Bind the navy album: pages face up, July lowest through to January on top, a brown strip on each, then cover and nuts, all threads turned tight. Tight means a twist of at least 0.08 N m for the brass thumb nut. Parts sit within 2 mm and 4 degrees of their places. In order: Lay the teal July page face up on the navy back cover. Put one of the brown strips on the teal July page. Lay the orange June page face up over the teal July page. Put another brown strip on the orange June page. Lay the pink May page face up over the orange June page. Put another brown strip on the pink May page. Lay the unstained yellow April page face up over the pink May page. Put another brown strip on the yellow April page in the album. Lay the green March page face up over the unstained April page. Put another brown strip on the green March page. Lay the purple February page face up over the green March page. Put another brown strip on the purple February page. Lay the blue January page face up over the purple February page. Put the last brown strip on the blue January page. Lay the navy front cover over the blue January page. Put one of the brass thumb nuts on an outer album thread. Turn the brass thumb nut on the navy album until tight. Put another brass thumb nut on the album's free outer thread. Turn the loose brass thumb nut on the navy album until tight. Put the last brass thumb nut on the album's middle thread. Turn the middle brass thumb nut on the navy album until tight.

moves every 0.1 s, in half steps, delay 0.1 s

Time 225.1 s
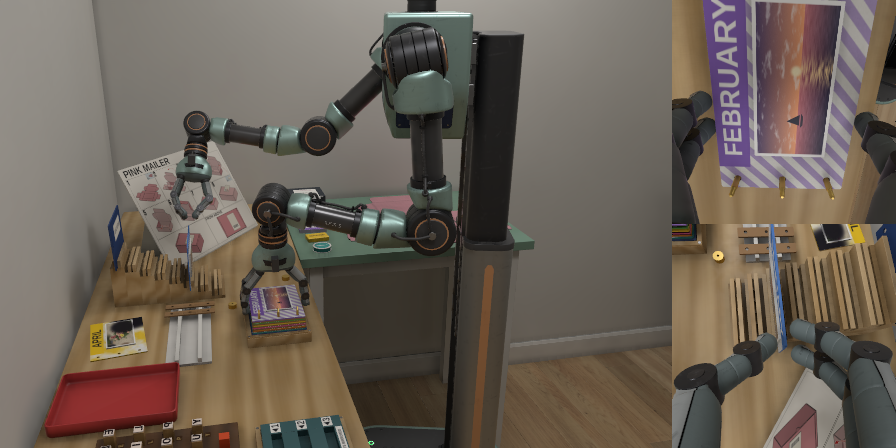C519 R408620625497581441402487487010t500486645i512513646m488513647e489578657 L467648556498599514598499519112t500566646i512436647m488437647e547600542

Li500499499
Li500499499m500498499
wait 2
R501506497 L496478501
R498514494 L484458503
R498520494502500499500 L451454511503502501500
R498520494 L420466519503506501500
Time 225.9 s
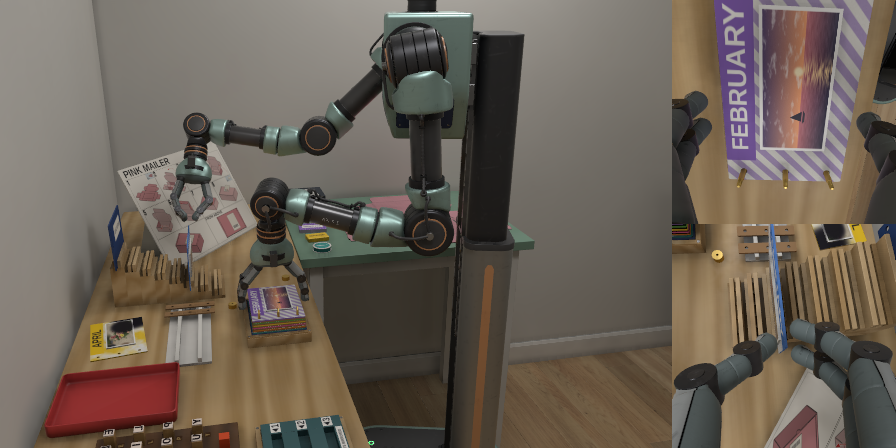C519 R408622625497581441402488487010t500486645i512513646m488513647e489577657 L465644556498599514598500519118t500568646i512433647m488433646e545601542

R500518494 L396482524501506502500
R500516494 L386496525501506504500
R503514495 L387508527501506504500
R505514494 L388514524501506504500
R505512494 L398520523501506504500t500500499
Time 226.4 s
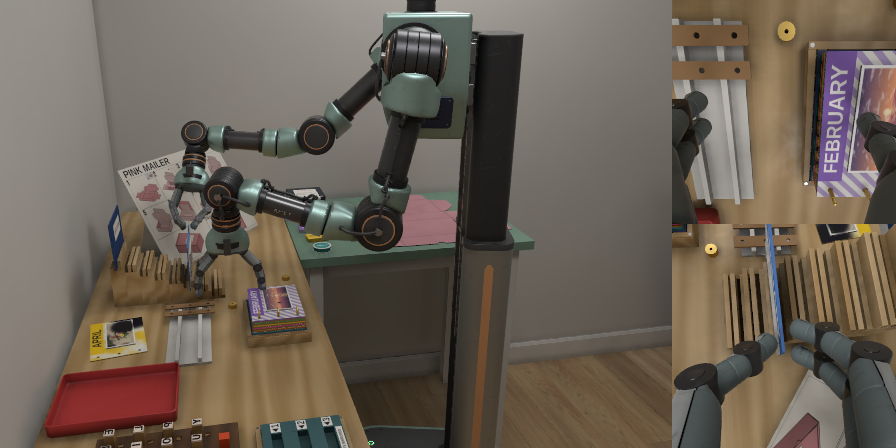C519 R407626623498581442402488487010t500486645i512513646m488513647e488577656 L442641561497599516599501514118t500568646i512433647m488433646e519599547

R505510496 L412526521501504504500
L436530516501504504500
L459526511
L484514503
hold
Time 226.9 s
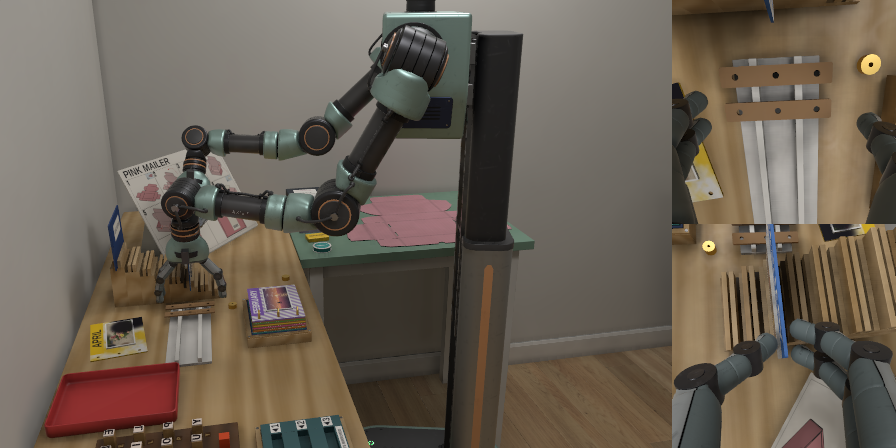C519 R407629622497581442402488487010t500486645i512513646m488513647e489577656 L418648566496599517600502510118t500568645i512433647m488433646e500592549

hold
R502498499
hold
hold
hold
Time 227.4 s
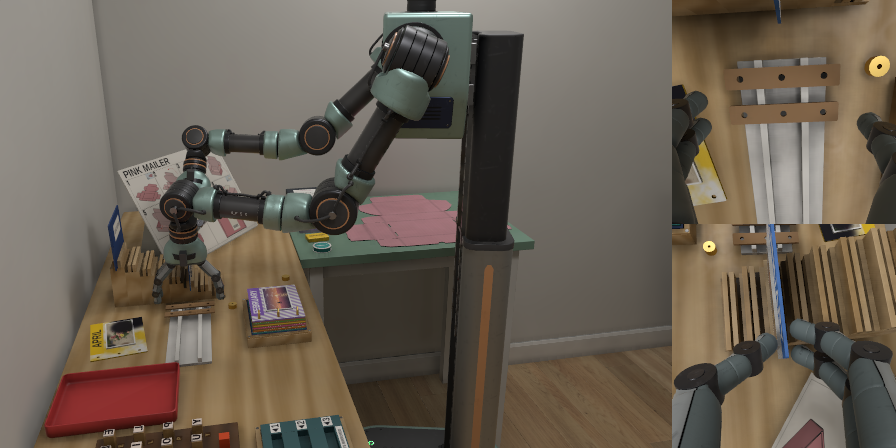C519 R407629622498581442402488487010t500486645i512513646m488513647e489577656 L418649566496598517599503510118t500568645i512433647m488433646e500592549

hold
Rt500505500i500496500m500495500 L500518500
L497538499
Rt500505500i500495500m500495500 L497542499
Rt500505500i500495500m500494500 L498534501501498502500
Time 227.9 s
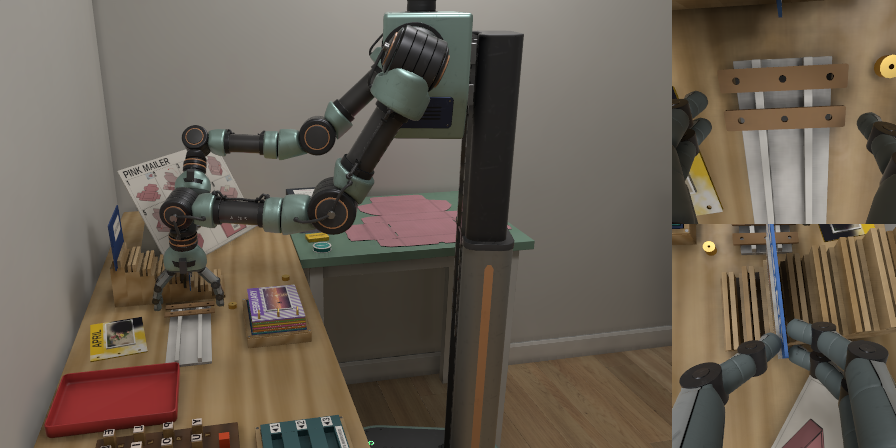C519 R407629622497581442402488487003t500490645i512510646m488509647e489577656 L417654566496598517599503510118t500568645i512433647m488433646e499591549

Rt500504500i500495500 L500518500
Rt500503499i500498499m500497499 L502506499
Rt500510494i500492496m500492495
Rt500518490i500487493m500486492
Rt500519489i500486493m500485492 L503498501t500495500m500506500
Ri500486493m500485493 Lt500493501m500509501
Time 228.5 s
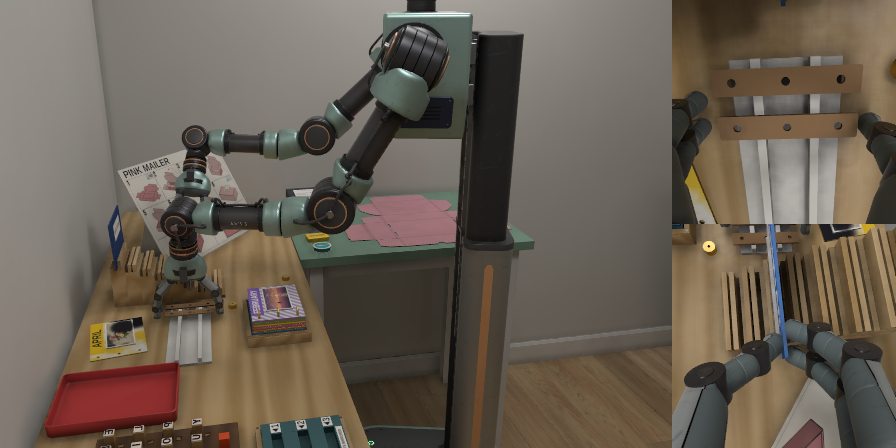C519 R407629622498581442402488487000t500492645i512507646m488507646e489577656 L417658566495598517599503511118t500568645i512433647m488433646e499591549

Lt500493501m500509501
Lt500493501m500509501
Lt500492501m500511501
Lt500491501m500512501
Lt500490501
Lt500488501
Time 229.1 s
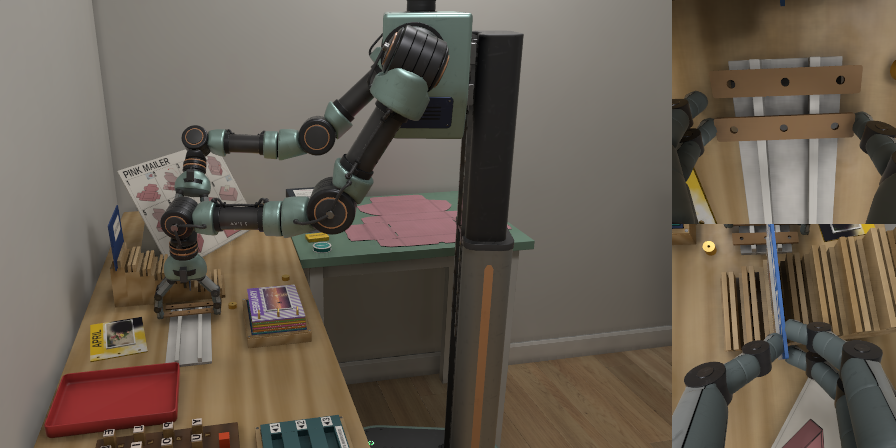C519 R407629622497581442402488487000t500493645i512507646m488507646e489577656 L417658566495598517599503511108t500561646i512433647m488440647e499591549

Lt500487502
Lt500485502
hold
hold
R504488501t500517491m500486493 L506476498t500497499
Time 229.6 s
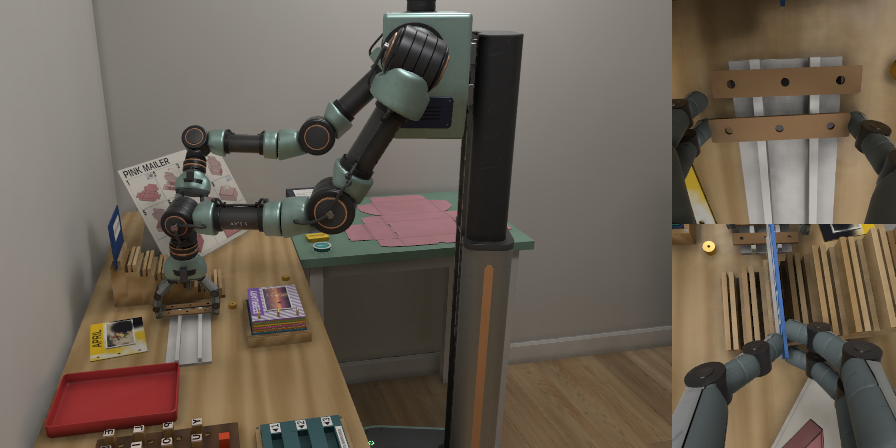C519 R407629622497581442402488487000t500493645i512507646m488507646e489577656 L417658566495598517599503511106t500558647i512433647m488437646e499591549

R504480501499502498500t500516492i500487494m500487494 L513452494
R504472499i500488494 L535434485
R504468499t500515492 L561432473m500512502
R504460499 L585444463501502497500t500493501m500510501
R504456499 L601460456t500493501m500509501
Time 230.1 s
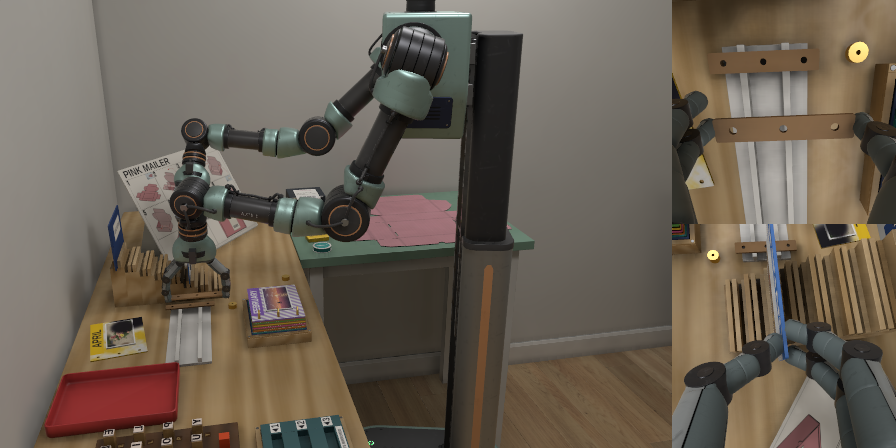C519 R407624622498581442401489488000t500493645i512507646m488507646e489577656 L425645563494598517599504511108t500561645i512433647m488440646e506595547

R502456499 L612474450
R504464501t500515493i500489495m500488495 L612482450
R503472501 L613486452501500497500
R503480501 L611486453
L603490455
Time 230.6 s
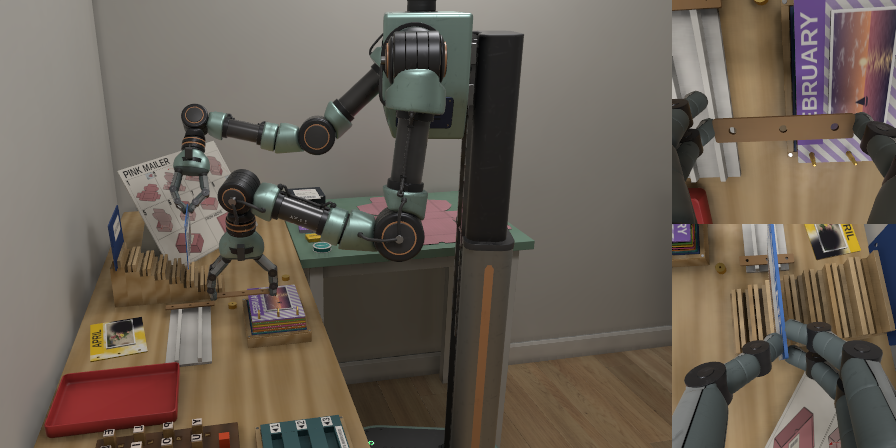C519 R408615622498581442401489488000t500493645i512507646m488507646e488577655 L453639550496598518599503510108t500561645i512433647m488439646e530600533

R502496499 L591496461
L565510474
L532524488
L510520497
hold
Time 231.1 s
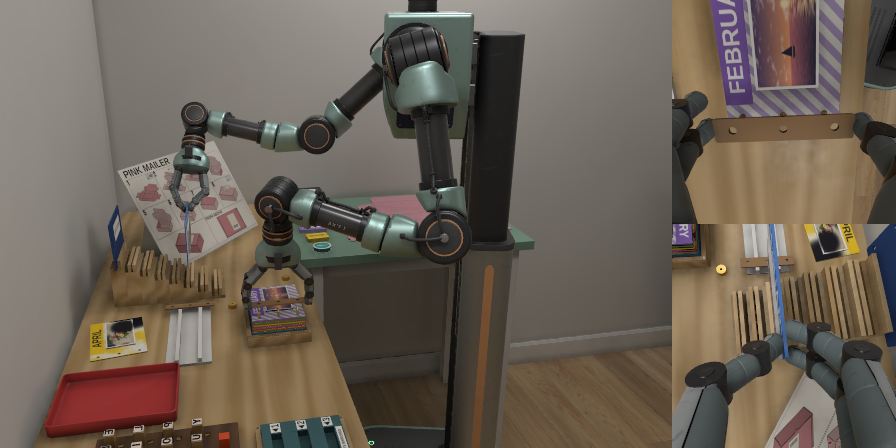C519 R408614622498581442401489488000t500493645i512507646m488507647e488576655 L470641543496598518600502510108t500561645i512433647m488439646e549596516

hold
hold
L502502499
L500506500497500499500
L501508502
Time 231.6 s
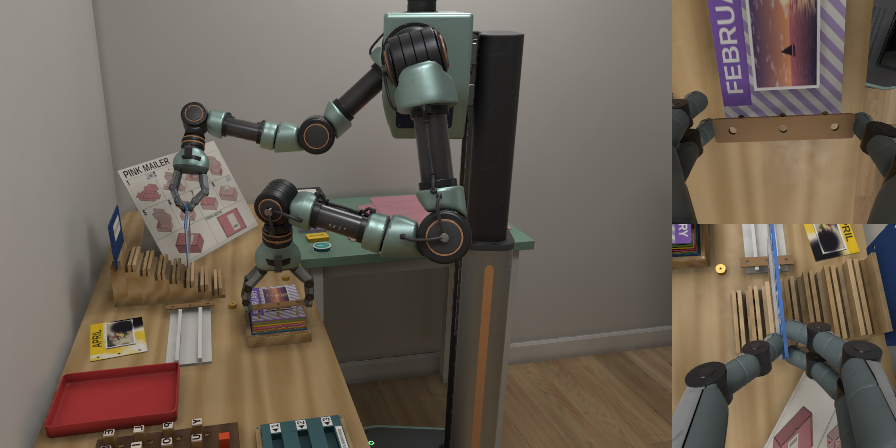C519 R408614622498581442401489488000t500493645i512507646m488507647e488576655 L470642543496598518600502510108t500561645i512433647m488439646e549596516

R503498501 L501508502
L503508501
L503506501
hold
L502500499
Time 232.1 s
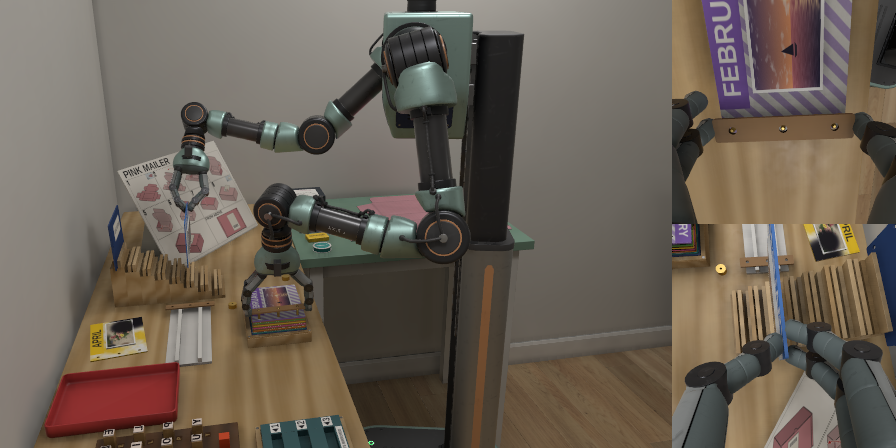C519 R408614622498581442401489488000t500493645i512507646m488507647e488576655 L470645543497598517600501510108t500561645i512433647m488439646e549597519

hold
hold
L503502501501500502500
L503506501
L503512501499500503500
L501516502
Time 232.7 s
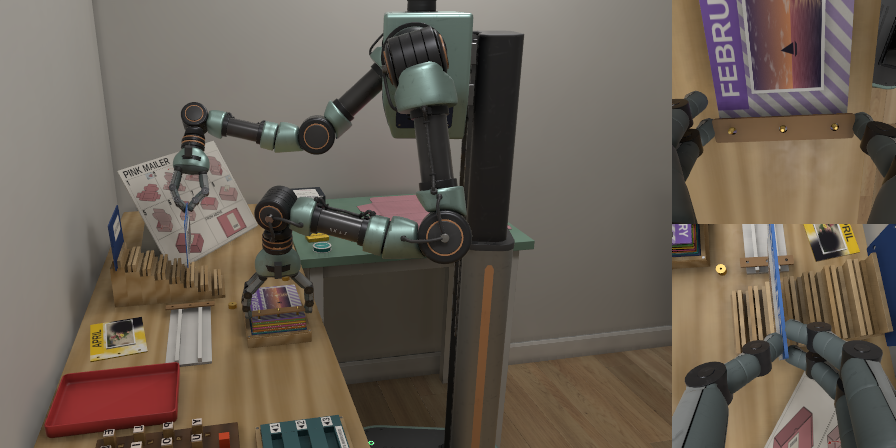C519 R408614622498581442401489488000t500493645i512507646m488507647e488576655 L470646543496598517600502510108t500561645i512433647m488439646e550596518

hold
L503504501
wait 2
Lt500495501m500507501
Lt500498500m500502500
Lt500501500i500499500m500499500
Lt500502500i500497500m500498500
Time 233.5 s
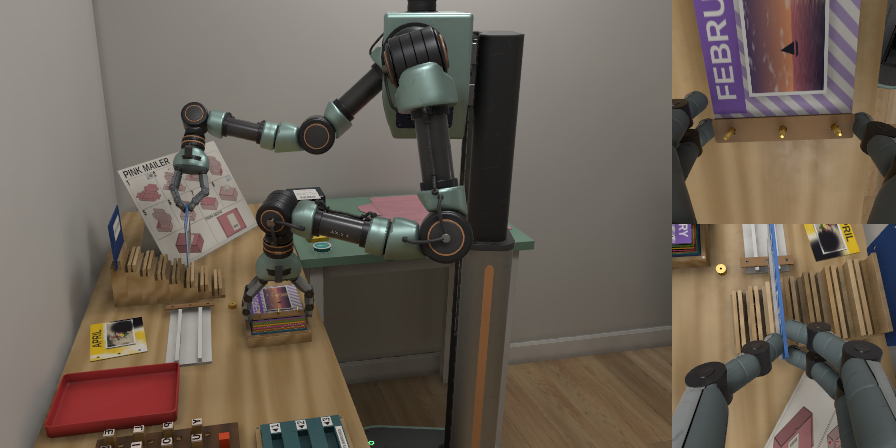C519 R408614622498581442401489488000t500493645i512507646m488507647e488576655 L470648543496598517599503510108t500561645i512433647m488439646e550597520

Lt500504500i500496500m500497500
Lm500497500
Lt500504500i500501500m500496500
R504498499499500498500 L502494499i500503500
R506498492500506492500 L502476499t500502501i500503500m500499501
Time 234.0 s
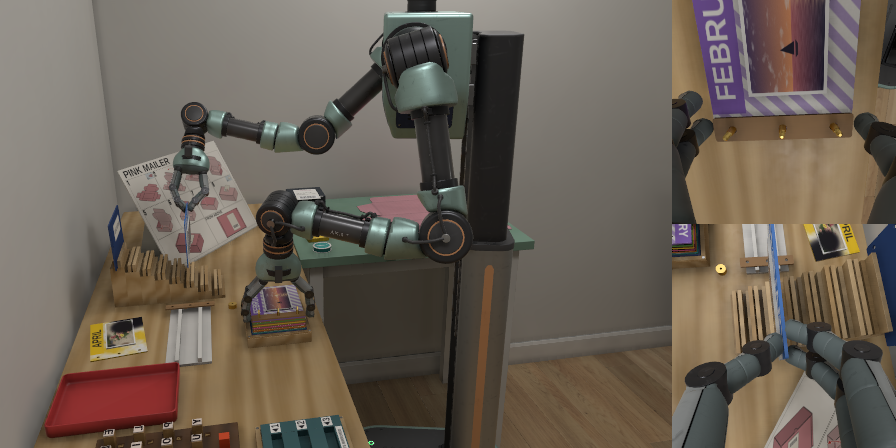C519 R408614622498581442401489488000t500493645i512507646m488507647e488576655 L470648543496598517599503510117t500566645i512430646m488434646e550597520

R509498482499512484500 L497454503501502502500
R513500473499520471500 L476440516503508510500
R517500466499526463500 L451434530506514519500
R517502461499530456500 L430436545509520529500
R519502459498532454500 L419442550508526533500
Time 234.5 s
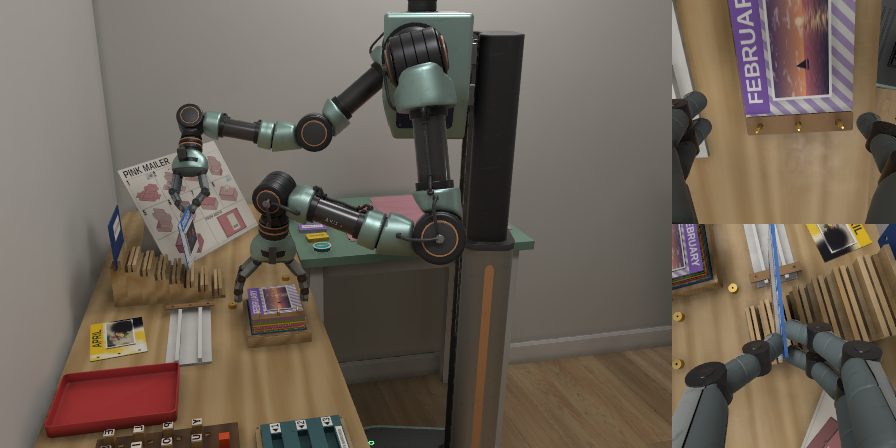C519 R410614618504581441400505499000t500493645i512507646m488507646e486574653 L466638545492598519600507506118t500568646i512433647m488433647e546597520

R520502458498534453500 L414446554509528537500
R521502460498534453500 L414448554509526537500
R520502458497534451500 L412450554509526537500
R522502456498534453500 L410454555510528539500
R520502462499530456500 L415464551509526537500
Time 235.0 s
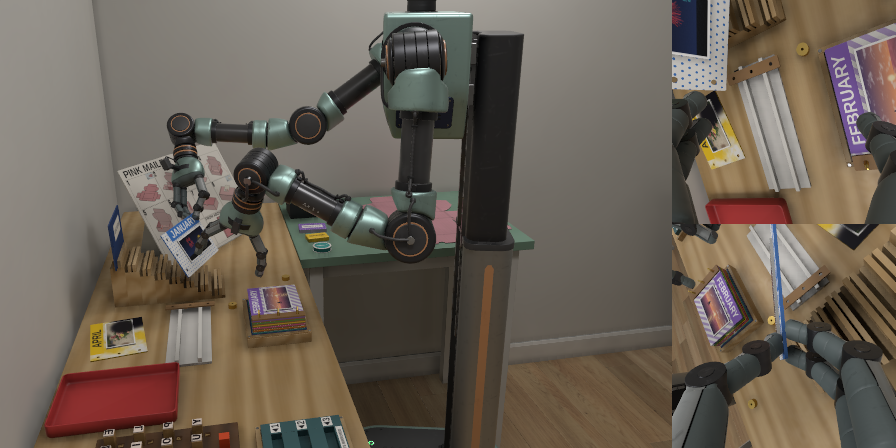C519 R415616605521574436418549529000t500493645i512507646m488507646e482568649 L441623560466588532590540484118t500568646i512433647m488433647e534600532

R518502465500526460500 L422472547508524533500
R513498475499520471500 L446492534507516523500
R512500484498514482500 L470510520504510513500
R508498491 L490512509
R507498496499502498500
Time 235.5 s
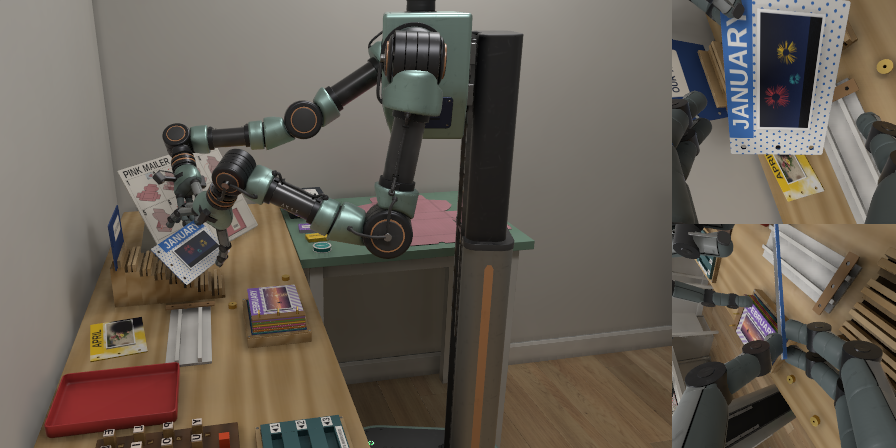C519 R418616597529566430444570544000t500493645i512507646m488507646e480565647 L423619571454577545574561472118t500568646i512433647m488433647e526600537

R504496501500500500500
hold
L500502500501500502500
L489516505506502505500
L480532508508502506500
